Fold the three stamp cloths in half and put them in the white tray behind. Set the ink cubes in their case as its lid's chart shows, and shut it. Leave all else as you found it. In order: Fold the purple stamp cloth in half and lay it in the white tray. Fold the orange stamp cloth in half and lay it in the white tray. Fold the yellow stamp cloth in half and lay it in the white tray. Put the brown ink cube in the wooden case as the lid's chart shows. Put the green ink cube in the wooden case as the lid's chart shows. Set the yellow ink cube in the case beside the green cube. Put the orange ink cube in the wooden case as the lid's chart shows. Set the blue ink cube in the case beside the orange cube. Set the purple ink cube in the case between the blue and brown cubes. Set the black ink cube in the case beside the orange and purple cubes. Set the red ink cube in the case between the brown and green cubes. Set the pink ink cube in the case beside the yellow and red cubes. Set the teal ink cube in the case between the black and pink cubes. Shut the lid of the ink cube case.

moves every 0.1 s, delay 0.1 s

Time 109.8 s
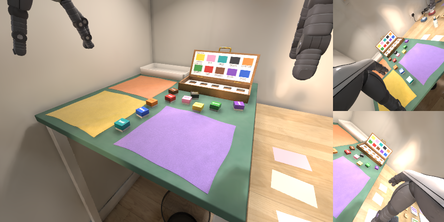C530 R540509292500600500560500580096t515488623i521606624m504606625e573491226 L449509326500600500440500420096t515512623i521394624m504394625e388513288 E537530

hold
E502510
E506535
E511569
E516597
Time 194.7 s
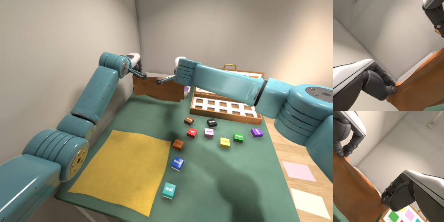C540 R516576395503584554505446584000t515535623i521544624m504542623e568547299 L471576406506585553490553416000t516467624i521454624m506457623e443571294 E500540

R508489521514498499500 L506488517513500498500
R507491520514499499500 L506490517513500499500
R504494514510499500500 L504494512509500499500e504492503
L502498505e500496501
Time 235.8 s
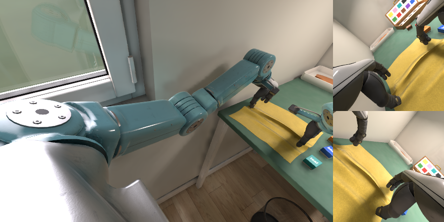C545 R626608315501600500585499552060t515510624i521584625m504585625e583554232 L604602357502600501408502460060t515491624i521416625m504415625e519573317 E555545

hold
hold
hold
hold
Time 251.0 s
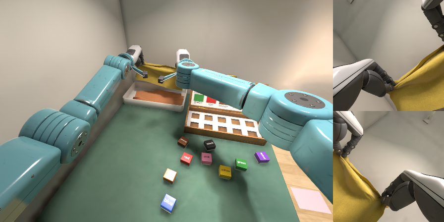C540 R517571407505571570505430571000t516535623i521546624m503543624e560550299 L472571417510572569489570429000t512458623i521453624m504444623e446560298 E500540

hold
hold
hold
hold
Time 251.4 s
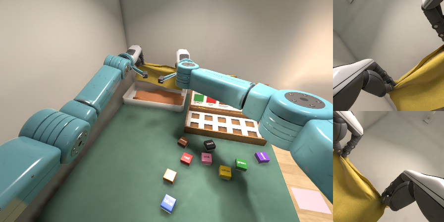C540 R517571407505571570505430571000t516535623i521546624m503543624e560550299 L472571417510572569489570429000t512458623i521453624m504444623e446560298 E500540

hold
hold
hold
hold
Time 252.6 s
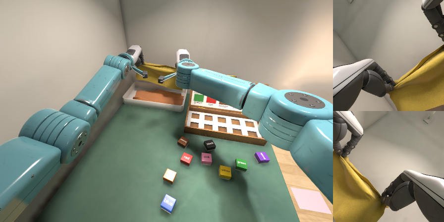C540 R517571407505571570505430571000t516535623i521546624m503543624e560550299 L472571417510572569489570429000t512458623i521453624m504444623e446560298 E500540

hold
hold
hold
R500505505501499500500 L499508500503499500500
R500510510502498500500 L498516501506499499500
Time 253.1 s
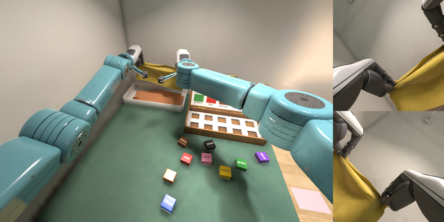C540 R517571407505571570505429571000t516535623i521546624m503543624e560550299 L472571418510571569489570429000t512458623i521453624m504444623e446560298 E500540

R500513512502498500500 L498519501507499499500e501513497
R499511511502498500500 L498517501506499499500e502509497
R500511508502499500500 L497515500505498499500e506506498
R500512506501499500500 L498515500503499499500e509503498
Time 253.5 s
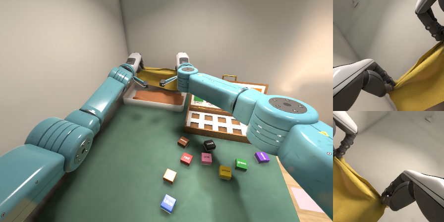C540 R517576412503569572503427569000t516535623i521546624m503543624e555553299 L471578418510565576492576436000t512458623i521453624m504444623e447564296 E500540

R500511504 L499514500e509500499
R500510502 L500513500e507498500
R500506500 L501508500e504497500
Le501499500
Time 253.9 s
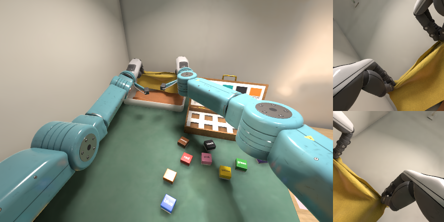C540 R517580413502569573503427568000t516535623i521546624m503543624e549555297 L471584418510563577492577437000t512458623i521453624m504444623e450565296 E500540

hold
hold
R500504500 L500504499499500500500
R500508500498500500500 L500508499497500501500
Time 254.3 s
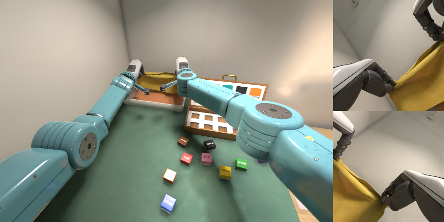C540 R517580413503568573503427568000t516535623i521546624m503543624e549555297 L471584418510563577492577437000t512458623i521453624m504444623e451564296 E500540

R500510499497500500500 L500510499496500501500
R500509499497500500500 L499508499496500500500
R500510498497500500500 L500509498495500500500
R499510498496500500500 L499509498494500501500
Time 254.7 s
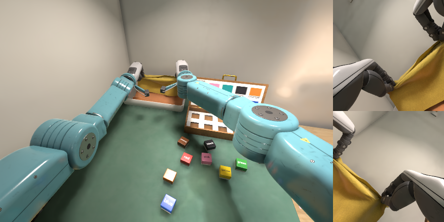C540 R517585413503571570503430571000t516535623i521546624m503543624e548556297 L471588417509568573492574433000t512458623i521453624m504444623e450564296 E500540

R499510497495500500500 L498508498495500501500
R498510495495500500500 L498507498495500501500
R499511493494500500500 L498508497494500501500e491501500
R499511492493500500500 L499508495493500501500e488504500
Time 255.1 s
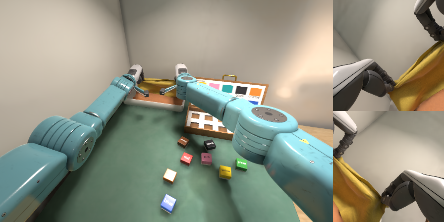C540 R516589411502576565503435576000t516535623i521546624m503543624e548557297 L470591416508573567491568427000t512458623i521453625m504444623e449564296 E500540

R499510490493500500500 L499509494493500500500
R498510489493500500500 L499508494493500501500
R498510489492500500500 L499507493492500501500
R497509489492500500500 L499507493492500501500
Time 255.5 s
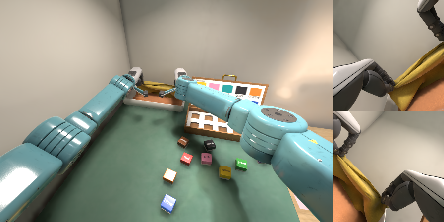C540 R515594406502582557503443582000t516535623i521546624m503543624e552558297 L469595413507580559490560420000t512458623i521453625m504444623e445565296 E500540

R497508488492500501500 L497507492492500501500
R498509487492500501500 L498506491492500501500
R498509486492501500500 L498506491491500501500m500506497
R497508485492501500500 L498506490491500501500
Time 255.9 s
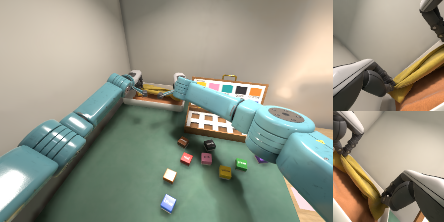C540 R514598400502588547504453588000t516535623i521546624m503543624e556558298 L469598409506587549490550414000t512457623i521453625m504444623e442567296 E500540

R496507484491501500500 L498505489491500501500
R497507485492501500500e506496501 L498505489491500501500
R498504490495500500500e504496501 L498503493494500501500
hold
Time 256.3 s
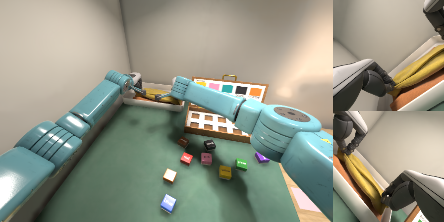C540 R513601394502593537505463593000t516535623i521546624m503543624e559558298 L468601405505592538489538408000t511457623i521453624m504444623e439568296 E500540

hold
hold
R499501498498500500500 L499501497498500500500
R499501496496500500500t502528488 L498501494497500501500i497520489
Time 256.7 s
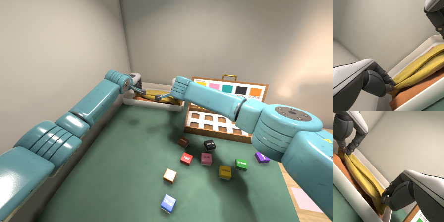C540 R513601393502593536505464593000t516535623i521546624m503543624e559558298 L468601404505593537489537408000t511457623i521453624m504444623e439568296 E500540

Rt501520492i498489494m501500498 L498501495t506482492i498511494m500501499
Rt500504498i500507500m500513501 L500500498499500500500t504501499i500493500m500494501
Rt499492501i500518502m500520503 Lt504515502i500482502m500489502
Rt499488502i499520501m500522502 Lt504519502i500480501m500490502
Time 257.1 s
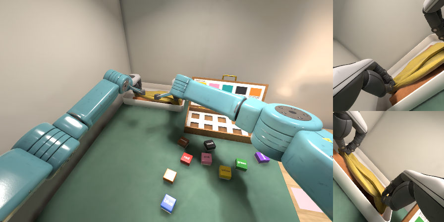C540 R513602392502594533505467594000t516537623i522551625m503551624e559557298 L467601402504594534489534407000t511457622i522449625m504440624e438569295 E500540

Rt499488502i499516500m501514501 Lt503517502i499483500
Rt500495500i500506499 Lt501507500i499493499m500498500
Rt500499500i500501500m500501500 Lt500501500i500499500
hold
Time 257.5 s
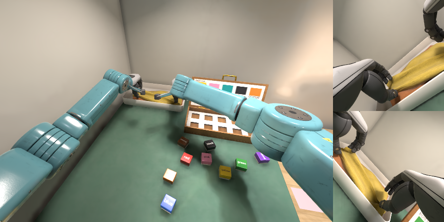C540 R513602392502594533505467594028t515526624i521568625m504568626e559557298 L467601402504594534489534407029t515475624i521431625m504432625e438568295 E500540

R500499500
hold
R500499500 L500499500
hold
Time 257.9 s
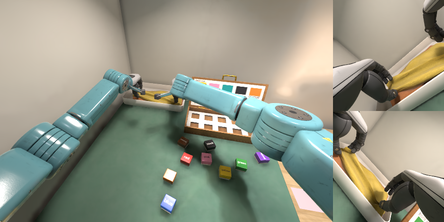C540 R513601392502594533505467594027t515526625i521568626m504568626e559557298 L467601403504594534489534407027t515474624i521432625m504432625e438568295 E500540

hold
R500498500t500498500i500502500m500502500 L500498500t500503500i500497500m500497500
R499492500t500497500i500503500m500503500 L501492501
R499485501 L503486501
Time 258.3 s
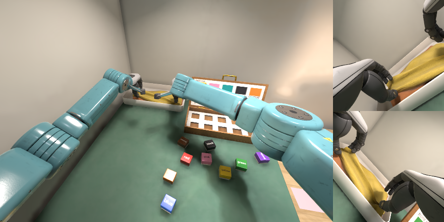C540 R513601392502594533505467594029t515525624i521569626m504569626e559557298 L467600402504594534489534407030t515476624i521431625m504431625e438568295 E500540

R498481501 L505481501499499500500
R498479501500499500500 L505479502
R497479501 L505480502499499500500
R499483501500499500500 L503484501
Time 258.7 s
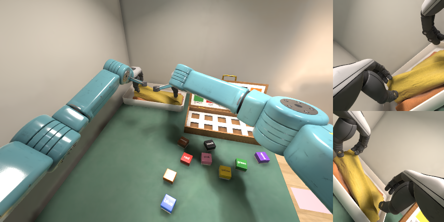C540 R512594393502594533504467594033t515523625i521571626m504571626e559554299 L469593403504594533489534406033t515477624i521429625m504429625e439564297 E500540

R499490500 L502490501
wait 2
L500500500
R500500500t500499500
R499499494499498501500t500494500i500506500m500506500 L500497500
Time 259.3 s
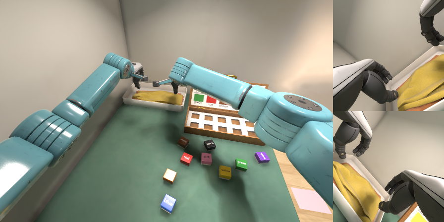C540 R511589393501594533503467594033t515523625i521571626m504571626e559551299 L470589404504594533490533406033t515477624i521429625m504429625e441561297 E500540

R499498485498496501500t500493500i500507500m500507500 L500494500
R500497480498495500500 L500492499
R499498480498494500500e522498499 L500492499
R499498480498494500500 L500493499
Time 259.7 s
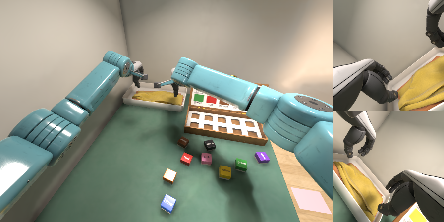C540 R511588388499595531499469595045t515517625i521577626m504577626e565552299 L470587403504594533490533406033t515477624i521429625m504429625e440561298 E500540

R500498480498494500500 L500493499
R500499480498493500500 L500492499
R500499481498493500500 L500492499
R500499481498492500500 L501492500
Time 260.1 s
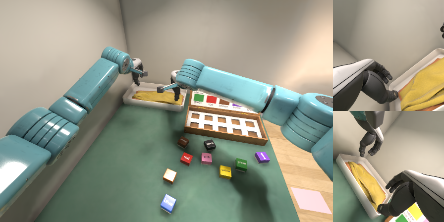C540 R511587379497596529490471595047t515516624i521578626m504578626e574551298 L470584403504594533490533406033t515477624i521429625m504429625e440560298 E500540

R500500481498492500500 L501492500
R501500480498492499500 L501493499
R501500480498492499500e516496496 L501494499
R501500481498492499500 L501493499
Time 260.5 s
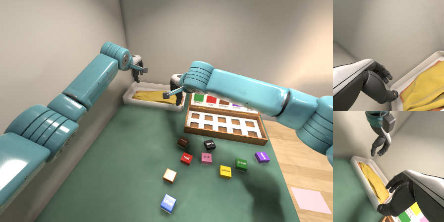C540 R511587370494596526479473594047t515516624i521578626m504578626e581552296 L470580403504594533490533406033t515477624i521429625m504429625e440559298 E500540

R502500481498492500500 L502492499
R502501481498491499500 L502493500
R502501481498491499500 L502493500
R502502481498490498500 L503493499e498493502
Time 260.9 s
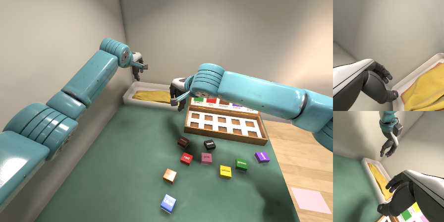C540 R511587362492597523467476591047t515516624i521578626m504578626e588551294 L471577402504594533490533406033t515477624i521429625m504429625e440557298 E500540

R502504481498490497500 L504493498e499495502
R503506482497490496500 L504493498
R503508482497489496500 L505493498
R503509481498488495500 L506493498
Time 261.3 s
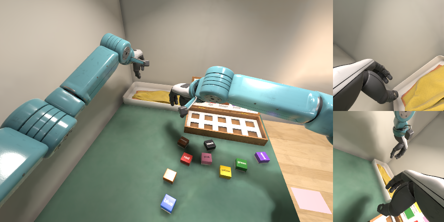C540 R512588355493598520455479587047t515516624i521578626m504578626e593551292 L472575402504594533490533406033t515477624i521429625m504429625e440555299 E500540

R504511480498488495500 L506493498
R504511481498488494500 L507493498
R504512481497488494500 L508494497
R504512481497487494500 L508494497
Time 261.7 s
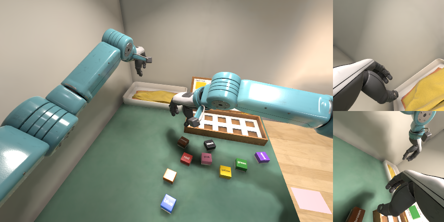C540 R514593346498599515438486577047t515516624i521578626m504578626e597551290 L475571401504594533490533406033t515477624i521429625m504429625e441554299 E500540

R504514481497487493500e506496497 L507494497
R505514481498487493500 L508493497
R505514482498487493500 L508494497
R503510488498491495500 L506496498
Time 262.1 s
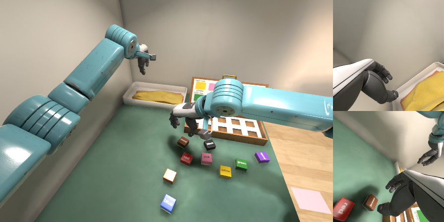C540 R516599337505599512423496564047t515516624i521578626m504578626e600550288 L478569400504594533490533406033t515477624i521429625m504429625e443553299 E500540

R501504495499496498500
hold
hold
R500503500
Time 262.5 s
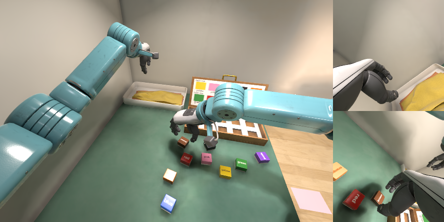C540 R517601334508599511418500557047t515516624i521578626m504578626e600550288 L480568399504594533490533406033t515477624i521429625m504429625e443553299 E500540

R499507500500501500500
R499511500
R499512500500501500500
R500512499500501500500
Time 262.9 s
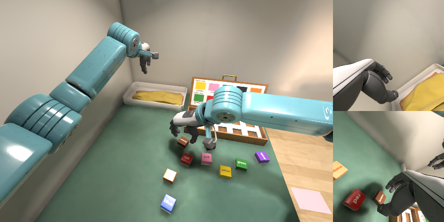C540 R517604334508599511419500558047t515516624i521578626m504578626e600552288 L480568399504594533490533406033t515477624i521429625m504429625e443553299 E500540

R499512499500501500500
R499511500
R499509500500501500500
R500505500
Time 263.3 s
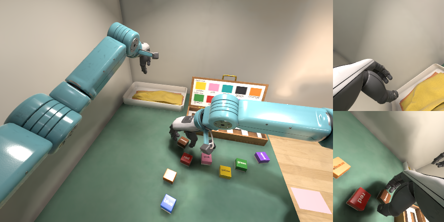C540 R516609334508599511419500559047t515516624i521578626m504578626e599554288 L480568399504594533490533406033t515477624i521429625m504429625e443553299 E500540

hold
hold
Rt500505500i500497500m500496500
Rt500507500i500494500m500494500
Rm500494500
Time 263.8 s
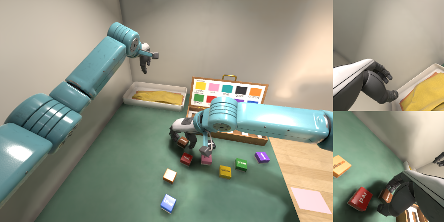C540 R516610334508599511420500560045t515517624i521577626m504577626e599555288 L480568399504594533490533406033t515477624i521429625m504429625e443553299 E500540

Rt500505500i500494500m500494500
Rt500504500i500494500m500494500
Rt500504500i500494500m500494500
Rt500499500m500497500
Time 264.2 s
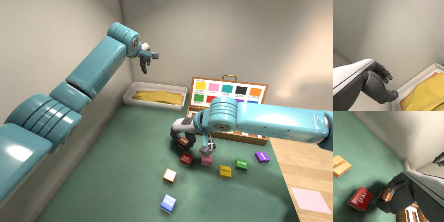C540 R516610334508599511420500560031t515524625i521570626m504569626e599555288 L480568399504594533490533406033t515477624i521429625m504429625e443553299 E500540

Rt500504499i500497499m501499499
Rt501508498i500496499m501499499
Rt501509498i500497499
Rt501509498i500496499m500497499
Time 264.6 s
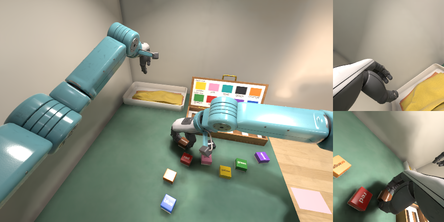C540 R516610334508599511420500560029t515523625i521567626m504567626e599555288 L480568399504594533490533406033t515477624i521429625m504429625e443553299 E500540

Rt500508499i500495499
Rt500507499
R500499500
R501493500
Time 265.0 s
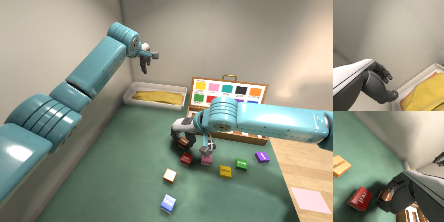C540 R516610334508599511420500560028t515525624i521568626m504568626e599555288 L480568399504594533490533406033t515477624i521429625m504429625e443553299 E500540

R501486501500499500500
R502483501500498500500
R504484501500498500500
R506486502500497500500
